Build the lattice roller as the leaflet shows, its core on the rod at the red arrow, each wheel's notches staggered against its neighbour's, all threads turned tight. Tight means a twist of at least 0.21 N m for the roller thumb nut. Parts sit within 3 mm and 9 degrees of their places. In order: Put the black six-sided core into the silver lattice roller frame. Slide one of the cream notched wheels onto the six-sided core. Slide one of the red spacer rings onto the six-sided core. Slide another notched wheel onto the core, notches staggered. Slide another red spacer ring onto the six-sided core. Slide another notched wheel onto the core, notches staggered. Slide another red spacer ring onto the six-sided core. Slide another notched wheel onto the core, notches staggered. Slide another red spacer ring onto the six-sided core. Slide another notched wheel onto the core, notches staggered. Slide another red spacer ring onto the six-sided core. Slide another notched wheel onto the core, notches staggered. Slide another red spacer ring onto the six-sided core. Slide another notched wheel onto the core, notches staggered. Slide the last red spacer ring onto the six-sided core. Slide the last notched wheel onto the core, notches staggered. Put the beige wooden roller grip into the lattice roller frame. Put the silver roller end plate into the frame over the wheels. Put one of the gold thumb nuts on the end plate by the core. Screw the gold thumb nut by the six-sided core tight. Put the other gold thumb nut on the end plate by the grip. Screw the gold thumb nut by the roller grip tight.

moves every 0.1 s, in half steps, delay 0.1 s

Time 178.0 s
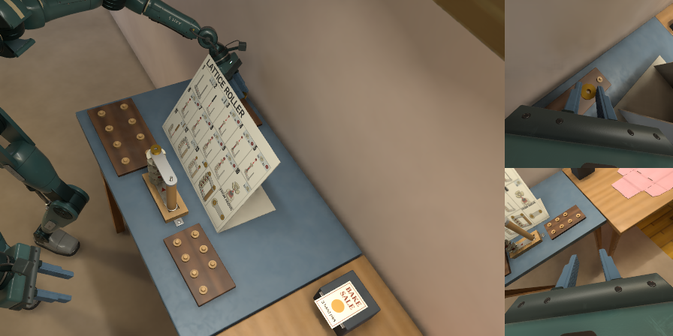C553 R443728339571570510514500401039e332678313 L535761521562570464462487409026e428696549

L413460512504502500500
L412460510504502500500
L413458507504502500500
L413458500504502500500e416510538
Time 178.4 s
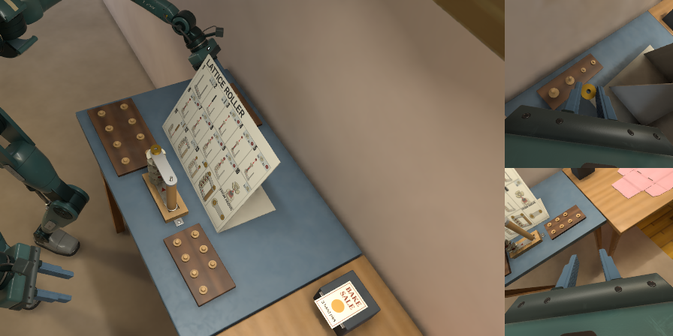C553 R443728339571570510514500401039e332678313 L514751524563570466461491408026e410691564

L409456491504502500500e416516531
L414454476504504500500e428516524
L418454459506504501500e446512515
L430460440504504502500
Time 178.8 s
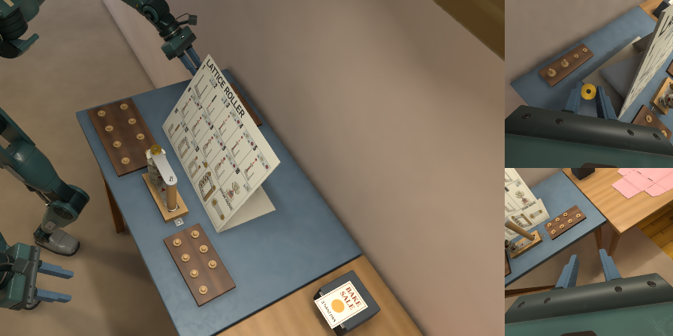C553 R443727339571570510514500401039e332678313 L494741521563571468459495409026e392694571

L444466422504506502500
L458474410
L474480401501504502500
L485488396501504502500
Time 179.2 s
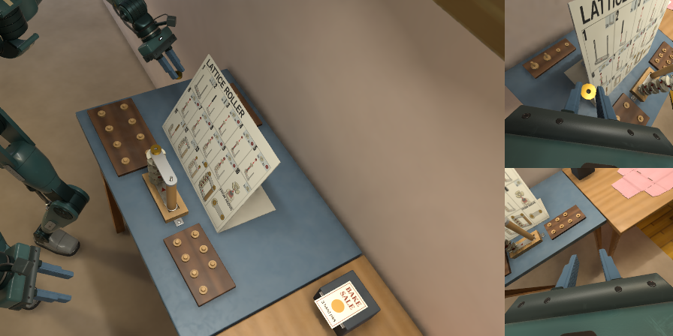C553 R443728339571570510514500401039e332678313 L482734507561572468457497410026e391694571

L493492394
L497494393503502501500
L500494394503504501500
L502494393e594474432
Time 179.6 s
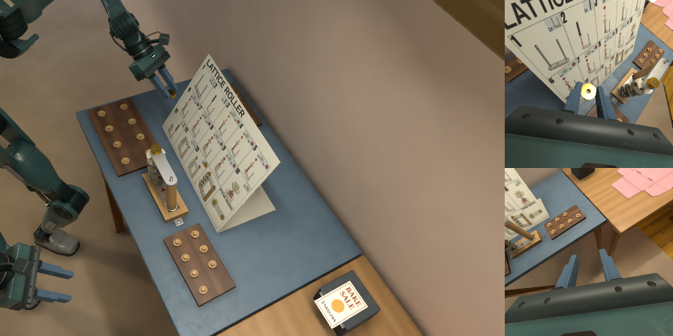C553 R443728339571570510514500401039e332678313 L480731484560573467455497411026e410690564

L501496396500502500500e589472423
L501494396502502499500e581470419
L499496397503502501500
L501494396503502501500
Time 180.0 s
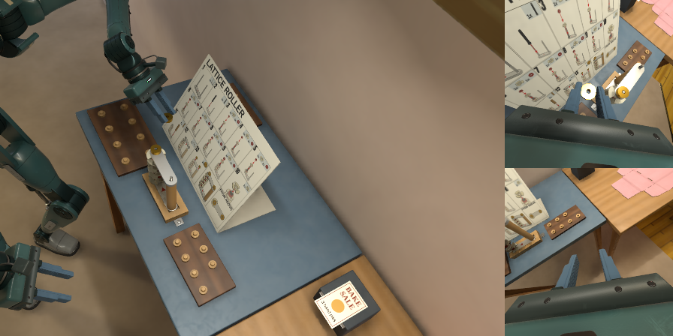C553 R443728339571570510514500401039e332678313 L481730457559574467453498412026e430684548

L500494394501504502500
L499496397
L500496398500502500500e539488403
L499504416502502499500e528492412
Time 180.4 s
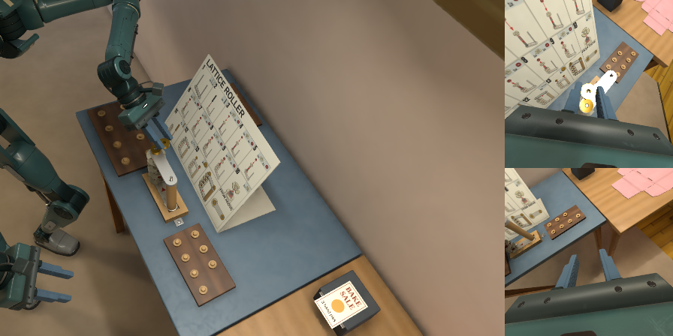C553 R443728339571570510514500401039e332679313 L481729434557575467452499413026e443681526

L499520446e516506443
L499522472e508510471
L501510490
hold
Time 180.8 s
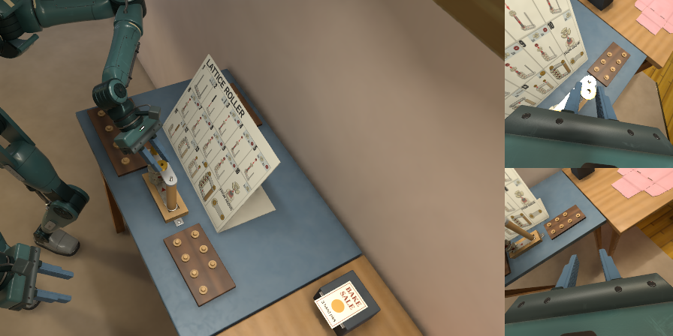C553 R443728339571570510514500401039e332678313 L481732420557575467451499413026e448681513

hold
L516500492
L532502483
L529508482
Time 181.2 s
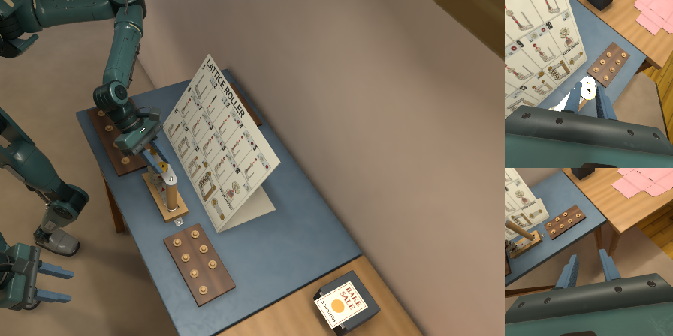C553 R443728339571570510514500401039e332678313 L483732419557575467451499413026e448681512

L518512487
L508514495
L503514501
L500512500
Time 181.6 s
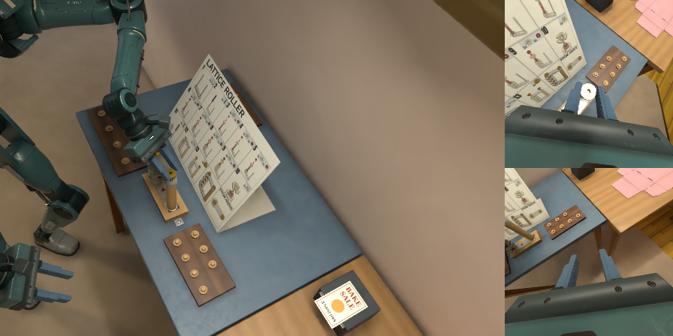C553 R443728339571570510514500401039e332678313 L487735416557575467451499413026e449683508

L498512501
L498506501
hold
hold
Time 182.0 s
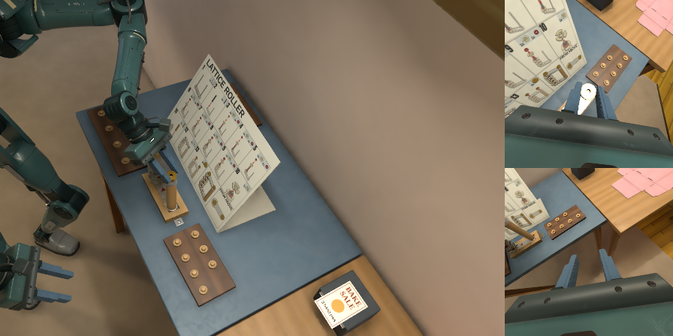C553 R443728339571570510514500401039e332678313 L487737416557575467451499413026e449684508

L500500500500500500516
hold
hold
hold
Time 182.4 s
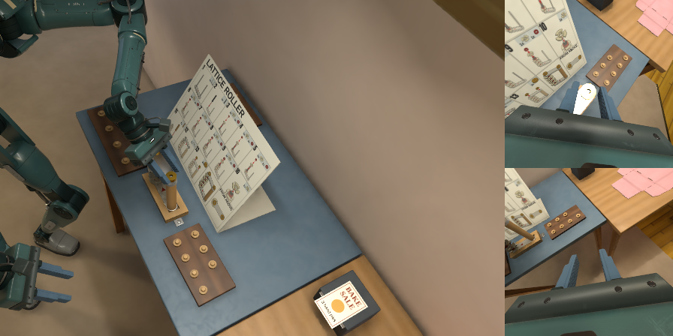C553 R443728339571570510514500401039e332678313 L487737416557575467451499413040e449684508

L500500500501500502500
L500502500505500508500
L500502500511500517500
L500504500514500522500
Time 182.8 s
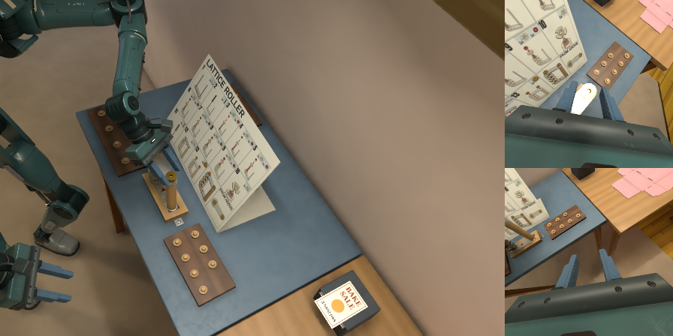C553 R443728339571570510514500401039e332678313 L487737416554578469451499413042e449684508

L498504501516500525500
L498504501518500529500e500484467
L498504501519500531500
L498504501519500531500
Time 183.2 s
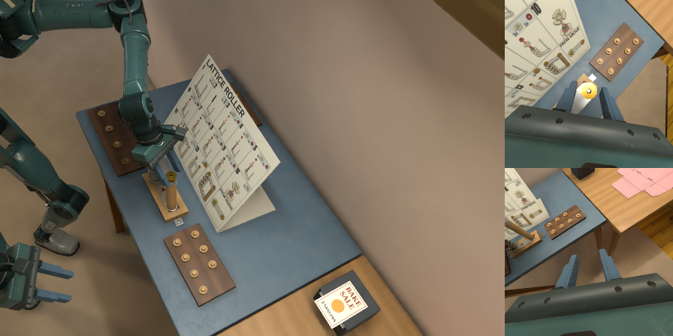C553 R443728339571570510514500401039e332678313 L487738416539589478451500413042e449681502

L498502501516500530500
L498502501516500530500
L497502502518496529500
L496502500514478527500
